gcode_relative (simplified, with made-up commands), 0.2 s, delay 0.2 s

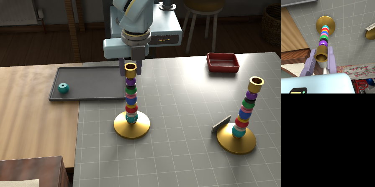R 713 -42 211, 0 0 -100, -3 100 0, 30. Camera 1293 -91 656, -74 8 -67, 10 100 0

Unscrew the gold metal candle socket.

G91 G1 X-4.8 Y-3.6 Z0.1 A0.0 B0.1 C22.7 S0.0
